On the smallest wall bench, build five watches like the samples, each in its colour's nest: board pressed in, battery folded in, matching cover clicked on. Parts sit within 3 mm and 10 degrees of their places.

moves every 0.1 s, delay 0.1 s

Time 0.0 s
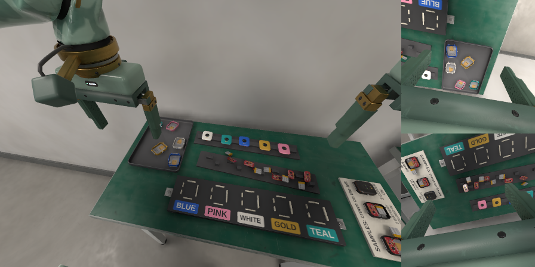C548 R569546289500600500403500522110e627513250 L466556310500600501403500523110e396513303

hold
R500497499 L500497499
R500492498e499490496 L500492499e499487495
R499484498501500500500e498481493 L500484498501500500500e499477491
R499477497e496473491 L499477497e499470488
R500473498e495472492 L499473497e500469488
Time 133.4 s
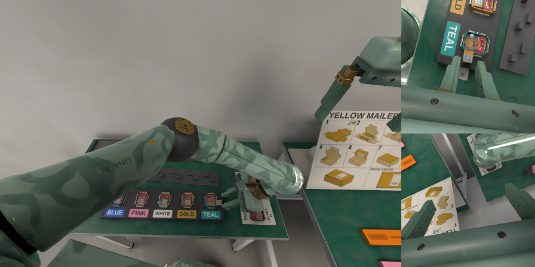C548 R573548305500600500402500522110e624508256 L522634304439579503503499600025e491560306

L493507499500500498500e489509505
L492508500e488512505
L493507500e490511503
L495506500
L497504499
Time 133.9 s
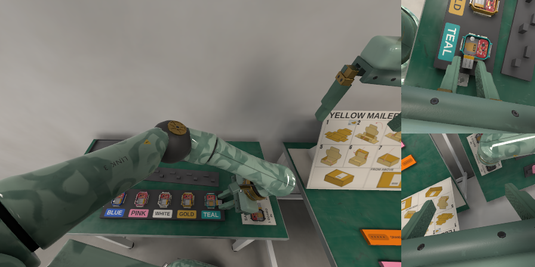C548 R573548305500600500403500522110e624508256 L519638303440580503503499600025e487563308

hold
hold
L500500500500500500489
hold
hold
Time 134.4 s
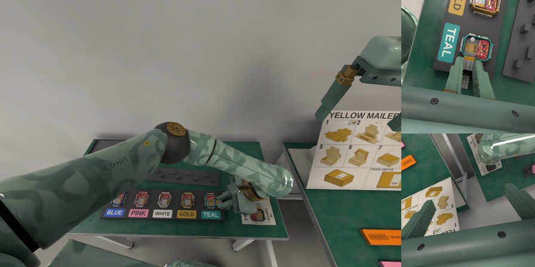C548 R573548305500600500402500522110e624508256 L518639303440580503503499600016e486564308

L499500500500500499497
hold
hold
hold
L500500500500500496500
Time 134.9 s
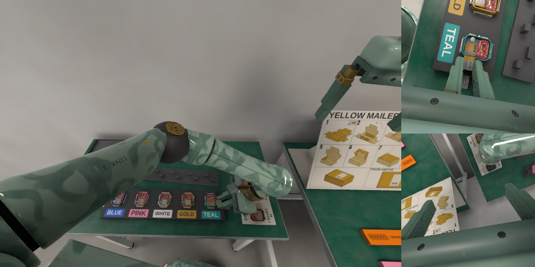C548 R573548305500600500402500522110e624508256 L518639303441581503503499600016e486564308

L500499500500500490500
L499498499500500485500
L499498499499500481500
L500497500499500480500
L499497500500500480500
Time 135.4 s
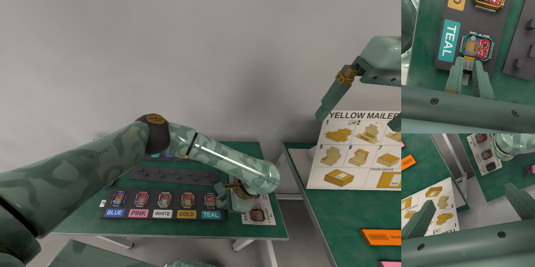C548 R573548305500600500402500522110e624508256 L518638303461592502503499600016e475564314

L499497500500500480500
L499498500499500479500
L499498500499500480500
L498498499500500480500e455518496
L498498499500500480500
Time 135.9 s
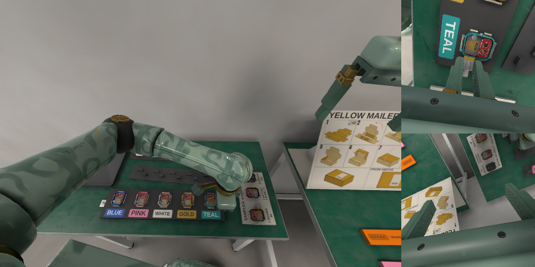C548 R573548305500600500402500522110e624508256 L518637303496600501504499600016e454569319

L498498500500500480500
L498498500500500480500
L498498500500500480500
L498498500499500480500
L498498500499500480500
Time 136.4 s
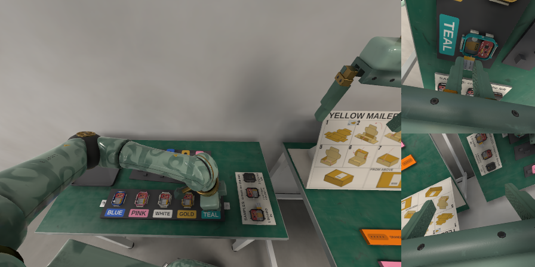C548 R573548305500600500402500522110e624508256 L517636302532595500504498600016e431578314

L498499500500500483500
L498499499500500487500
L499499499500500493500
L500499500500499497509
hold
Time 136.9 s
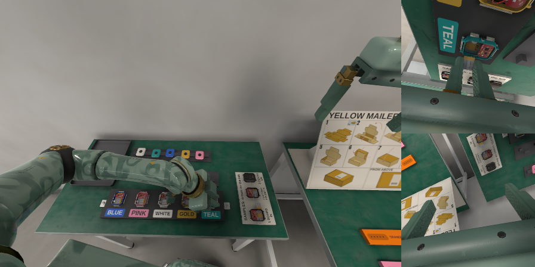C548 R573548305500600500402500522110e624508256 L516636302552585499504499600016e416583306

L500500499500500500500
hold
L501500499500500501500
L505499500500500506500
L509498500500500512509
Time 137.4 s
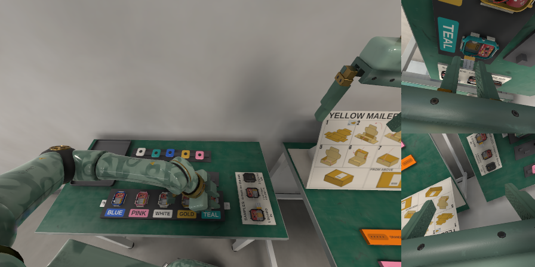C548 R573548305500600500402500522110e624508256 L516636302552585500503498600025e416583306

L512498500500500522500
L512498501500500529500
L508498507501500529500
L504498511501500524500
L498499512500500517500
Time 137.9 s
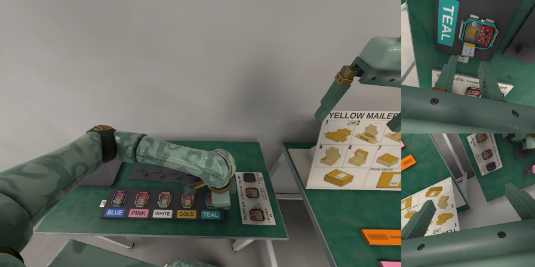C548 R573548305500600500402500522110e624508256 L521635304513599501503498600034e441576317

L495500511500500511500
L491500507
L489500502
L487500500
L487501499
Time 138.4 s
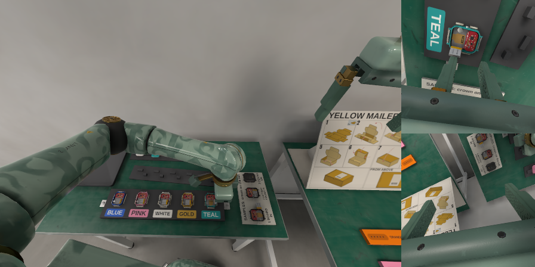C548 R573548305500600500402500522110e624508256 L518635308500600501503499600034e448570319

L489503499
L490504500
L492504500
L494505500
L496505499
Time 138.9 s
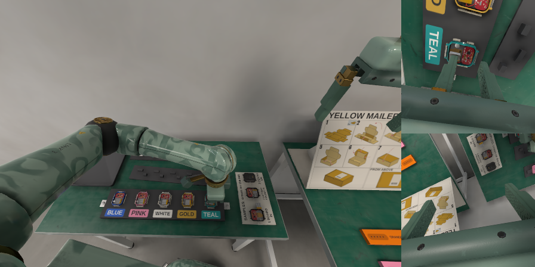C548 R573548305500600500402500522110e624508256 L513637308500600501503499600034e443571319

L497504499
L499503500
L499503500
hold
L500501500
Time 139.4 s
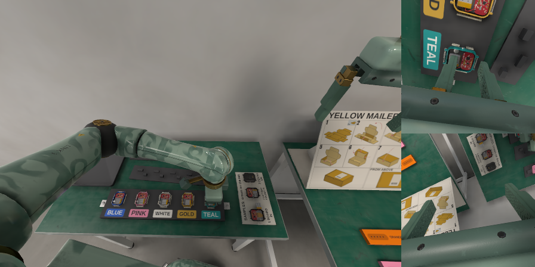C548 R573548305500600500402500522110e624508256 L512639308500600501503499600034e442572318

L500501500
L500501499
hold
hold
hold
L500495500
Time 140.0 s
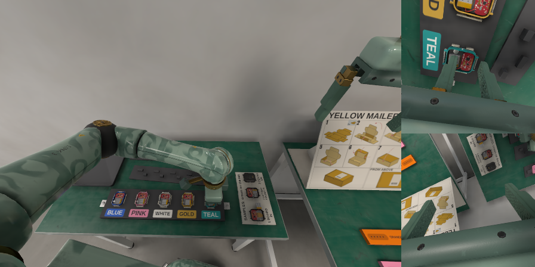C548 R573548305500600500402500522110e624508256 L512639308500600501503499600034e442573318

L500490500
L500488500
L499489501500499500500
L498488508500492501500
L496487518500483501511
